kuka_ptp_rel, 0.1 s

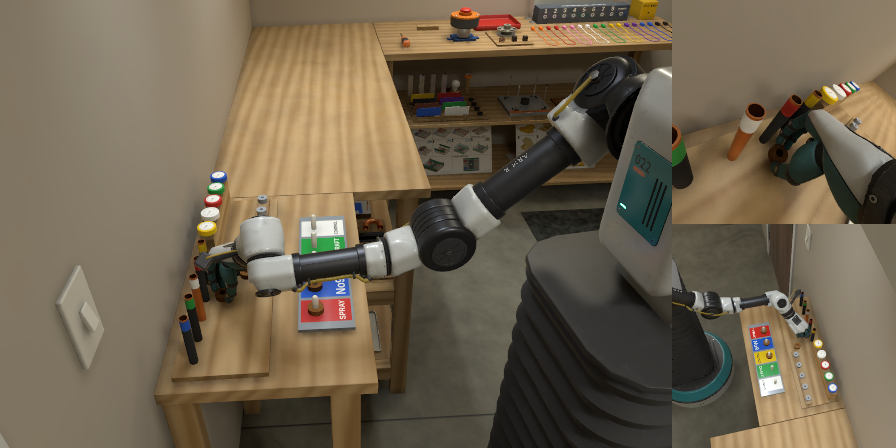R joints 42 4 45 -34 -62 73, 645 -364 29, 16 -2 -99, 45 -89 9, 25, tips 14 25 125, 24 66 126, 7 65 126, -10 41 65, -22 39 59. Torso joints 409. Base. Camera 544 519 784, -12 -81 -57, -99 17 -3

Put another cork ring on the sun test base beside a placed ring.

PTP_REL {A1 -2.72, A2 1.07, A3 5.96, A4 2.89, A5 -1.23, A6 -4.28}
GRIP(10.1)
SET_ring({ring_x 0.0, ring_y 0.0, ring_z -1.0})
